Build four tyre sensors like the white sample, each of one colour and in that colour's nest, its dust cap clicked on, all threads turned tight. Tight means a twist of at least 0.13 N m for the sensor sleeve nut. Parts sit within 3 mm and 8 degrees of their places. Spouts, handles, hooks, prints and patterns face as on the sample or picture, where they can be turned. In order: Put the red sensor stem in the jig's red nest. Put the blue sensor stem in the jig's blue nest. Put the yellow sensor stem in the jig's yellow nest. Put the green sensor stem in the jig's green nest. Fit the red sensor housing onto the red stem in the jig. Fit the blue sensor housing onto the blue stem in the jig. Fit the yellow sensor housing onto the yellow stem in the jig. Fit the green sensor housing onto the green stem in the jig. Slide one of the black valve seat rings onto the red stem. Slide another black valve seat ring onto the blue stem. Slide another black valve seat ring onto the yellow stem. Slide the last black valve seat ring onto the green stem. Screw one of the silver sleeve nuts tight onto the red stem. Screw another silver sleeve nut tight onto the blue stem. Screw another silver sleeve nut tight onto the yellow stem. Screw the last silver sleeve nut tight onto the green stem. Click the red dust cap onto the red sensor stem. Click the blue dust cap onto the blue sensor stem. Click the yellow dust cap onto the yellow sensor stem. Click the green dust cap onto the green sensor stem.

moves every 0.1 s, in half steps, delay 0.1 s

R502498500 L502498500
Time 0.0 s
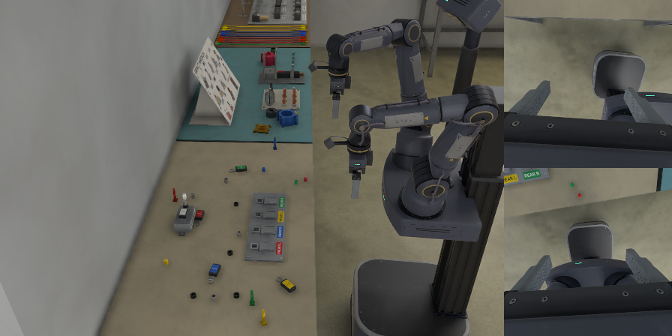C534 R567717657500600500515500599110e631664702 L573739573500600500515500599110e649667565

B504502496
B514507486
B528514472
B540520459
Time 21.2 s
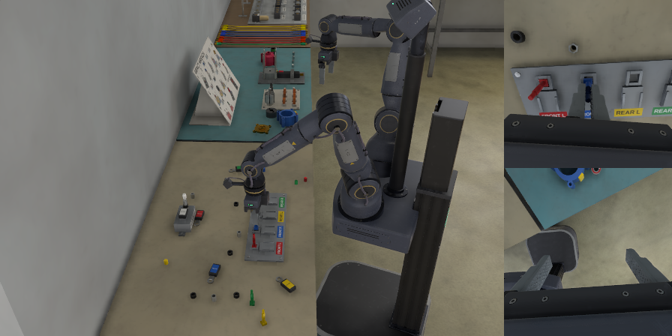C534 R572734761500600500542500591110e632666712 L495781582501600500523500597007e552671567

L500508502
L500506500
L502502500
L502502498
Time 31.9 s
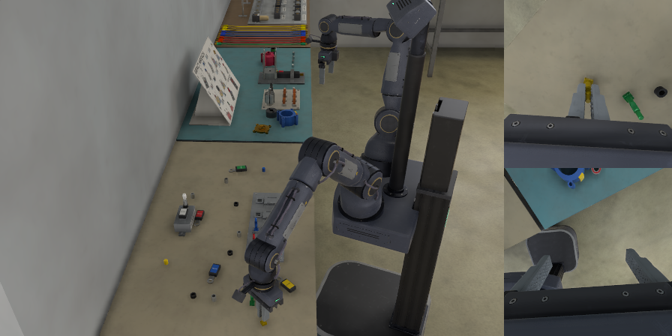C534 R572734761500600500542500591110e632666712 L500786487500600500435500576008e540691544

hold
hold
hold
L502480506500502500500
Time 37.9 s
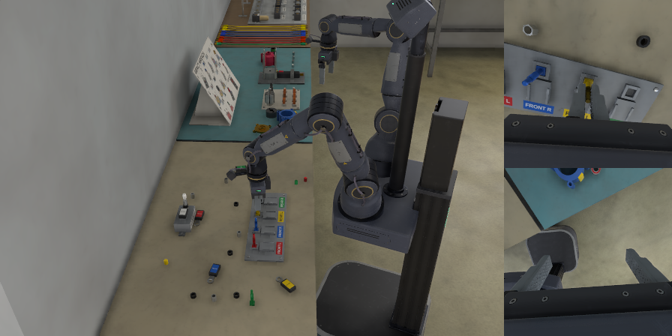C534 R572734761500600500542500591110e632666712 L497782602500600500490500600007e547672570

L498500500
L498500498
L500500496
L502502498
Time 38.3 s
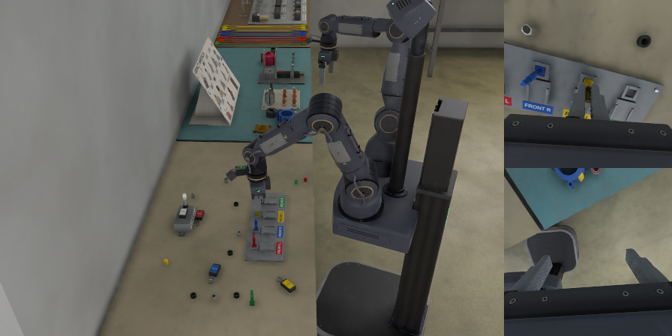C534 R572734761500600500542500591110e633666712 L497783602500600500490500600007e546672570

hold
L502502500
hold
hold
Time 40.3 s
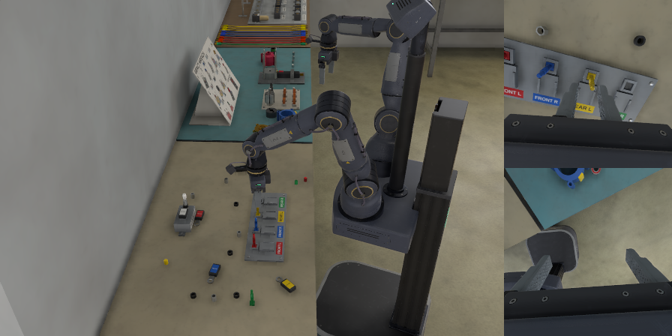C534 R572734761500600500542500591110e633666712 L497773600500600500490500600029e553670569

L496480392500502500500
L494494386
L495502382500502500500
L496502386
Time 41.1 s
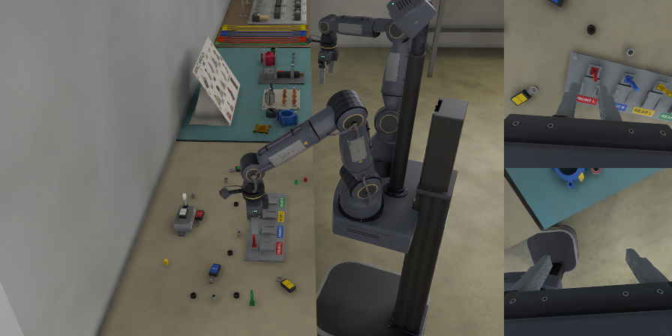C534 R572734761500600500542500591110e632666712 L494768556500600500492500600029e560669565

L496502388
L496502386498502500500
L496502386
L496502388
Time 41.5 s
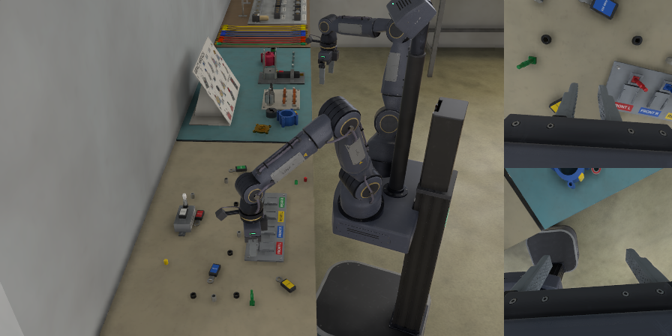C534 R572734761500600500542500591110e632666712 L493769532501600500494500600029e554672562

L496510392500502502500
L497518404e470538458
L498520430
L500518458
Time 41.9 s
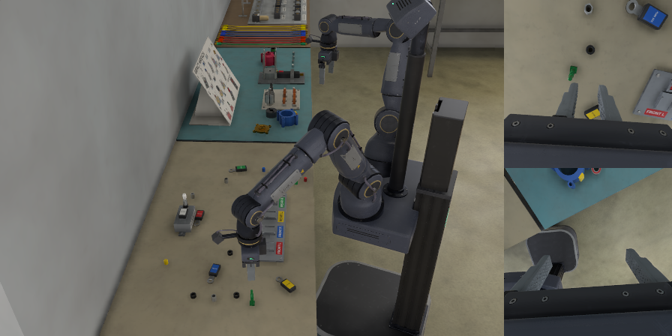C534 R572734761500600500542500591110e632666712 L492772508500600501495499600029e546681552

L501510482498502500500
hold
hold
hold
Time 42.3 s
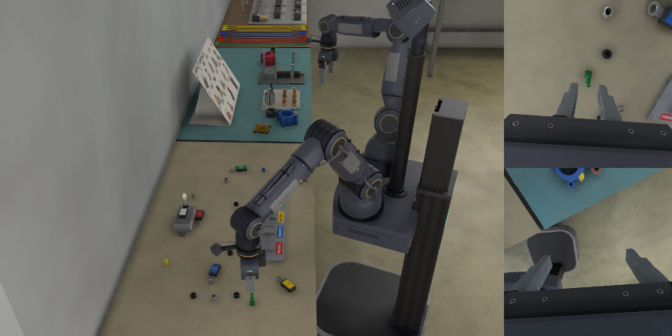C534 R572734761500600500542500591110e632666712 L492774505500600500496500600029e545682551

hold
L504514502
L506530502
L506544502
L504548500500500500485
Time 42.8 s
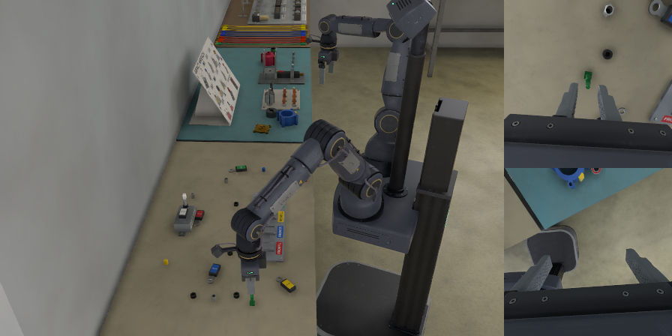C534 R572734761500600500542500591110e632666712 L492777505500600500496500600029e544683551

L502542500
L502528502
L502512502
hold
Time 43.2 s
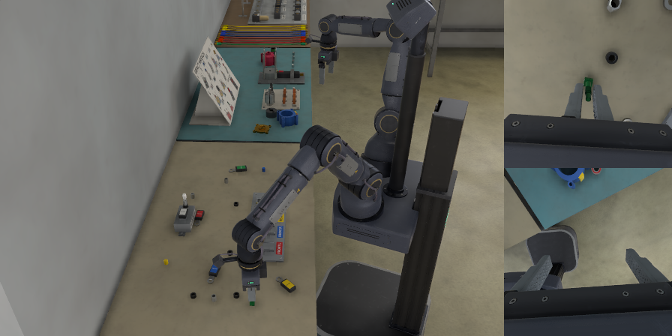C534 R572734761500600500542500591110e632666712 L492785505501600500496500600014e542686549

hold
L502498500500500500493
hold
hold
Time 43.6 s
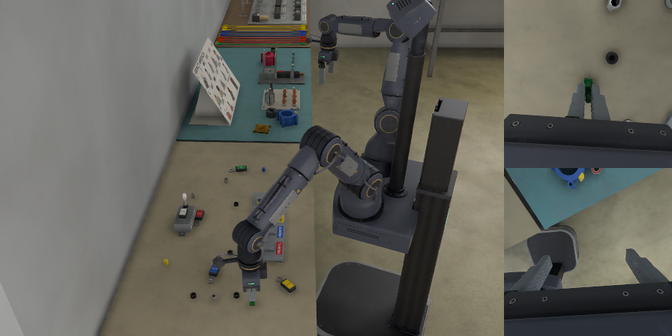C534 R572734761500600500542500591110e632666712 L492786505501600500496500600008e542686549

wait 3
L502480508
L503462522
L505452556
L507452588
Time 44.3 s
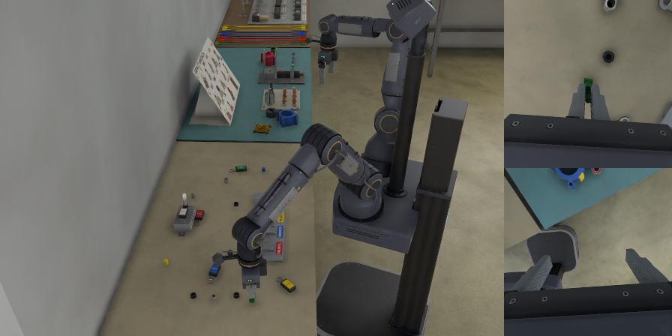C534 R572734761500600500542500591110e632666712 L492782507501600500496500600008e543684550

L508454606
L510458610
L509460616502502500500
L508462614
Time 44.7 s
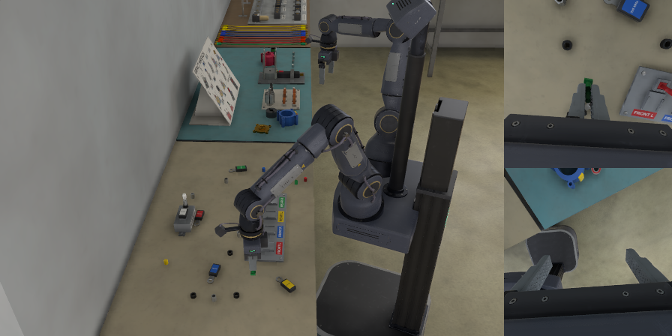C534 R572734761500600500542500591110e632666712 L493773527500600500496500600008e552674560

L509464616
L509466616
L508476616500502500500
L509488618
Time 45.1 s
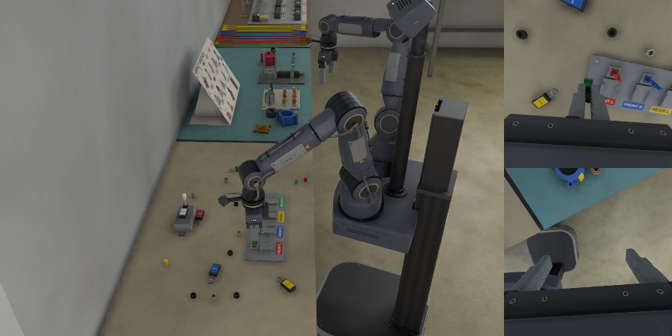C534 R572734761500600500542500591110e632666712 L495766551500600500497500600008e561669565

L509496622
L509498618
L507498620
L509498618
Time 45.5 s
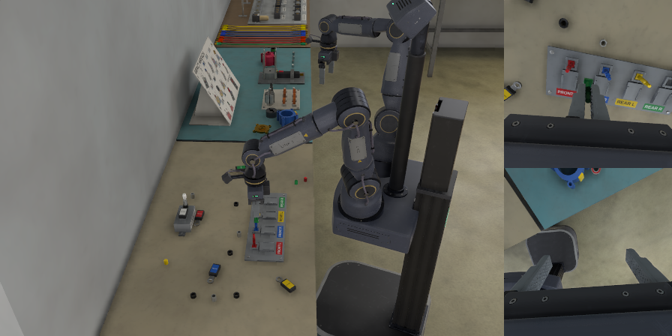C534 R572734761500600500542500591110e632666712 L496765575500600500497500600008e563667567

L509500618502502500500
L509502618
L508512616
L508528610
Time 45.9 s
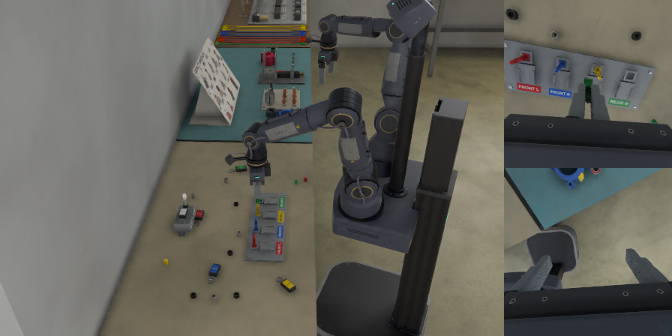C534 R572734761500600500542500591110e632666712 L497765600500600500498500600008e558668569

L507554594e427522522
L506570570
L504566542502502500500
L503544520
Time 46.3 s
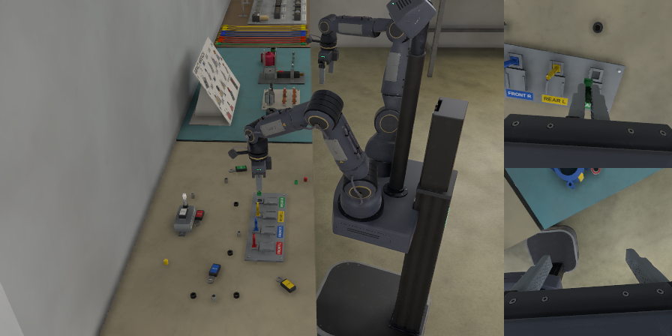C534 R572734761500600500542500591110e633666712 L499777621501600500498500600008e542673575

L502522506
hold
hold
hold
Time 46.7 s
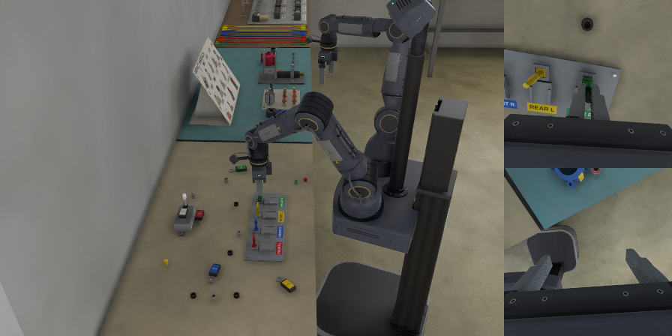C534 R572734761500600500542500591110e633666712 L499781622501600500499500600008e539674576

hold
hold
L500500496
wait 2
L502498500
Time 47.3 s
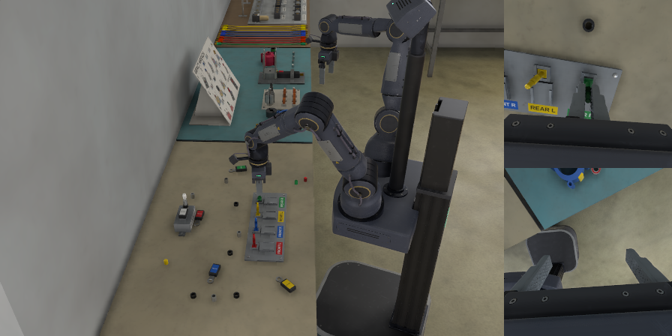C534 R572734761500600500542500591110e633666712 L499781622501600500499500600008e540674576

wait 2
L502502498
L502504498
L502506500
L500504500
hold
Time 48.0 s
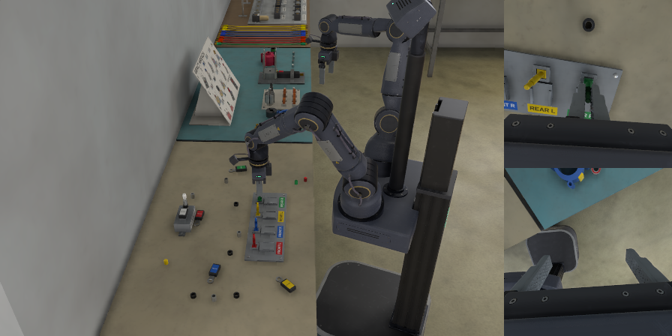C534 R572734761500600500542500591110e633666712 L499782622501600500499500600008e539674576

L500500498
L502500498
L504500498
L504500500
hold
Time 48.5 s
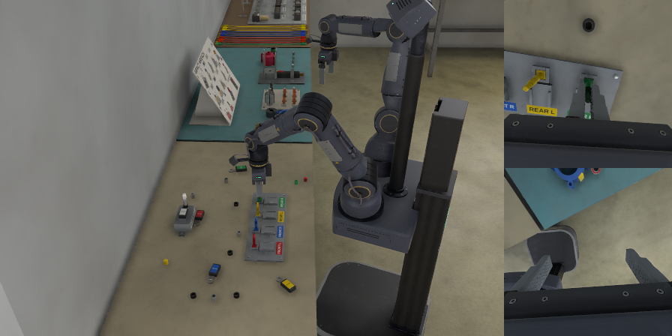C534 R572734761500600500542500591110e633666712 L499782622501600500499500600008e539675576

L500500502
hold
L500502498
L502502498
